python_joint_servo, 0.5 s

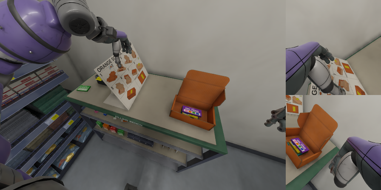R joints 29 111 -29 127 80 -18 22, 416 -329 1088, 19 8 -98, 92 33 21, 0, tips 21 44 80, 17 48 125, 6 43 75, -10 40 66. L joints 96 70 -57 127 60 -79 52, 482 246 1204, 25 -1 -97, -97 3 -25, 79, tips 15 1 124, 21 -94 125, 4 -93 125, -12 -94 122. Torso joints 498. Base. Head 20 46. Camera 123 28 1392, 65 24 -72, 34 -94 0
right.servo_j([0.513, 1.937, -0.511, 2.215, 1.396, -0.310, 0.391])
right.gripper.move(0.000)
right.move_thumb(0.021, 0.044, 0.080)
right.move_index(0.017, 0.048, 0.125)
right.move_middle(0.006, 0.043, 0.075)
right.move_ring(-0.010, 0.040, 0.066)
left.servo_j([1.676, 1.227, -0.996, 2.217, 1.052, -1.372, 0.913])
left.gripper.move(0.079)
left.move_thumb(0.015, 0.001, 0.124)
left.move_index(0.021, -0.094, 0.125)
left.move_middle(0.004, -0.093, 0.125)
left.move_ring(-0.012, -0.094, 0.122)
torso.move(0.498)
base.move(0.000, 0.000, 0.000)
head.move(0.351, 0.804)

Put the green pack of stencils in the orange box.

right.servo_j([0.513, 1.937, -0.509, 2.215, 1.394, -0.313, 0.392])
right.move_thumb(0.021, 0.045, 0.080)
right.move_index(0.017, 0.047, 0.125)
left.servo_j([1.607, 1.475, -0.924, 1.927, 1.263, -1.182, 0.530])
left.move_ring(-0.012, -0.094, 0.121)
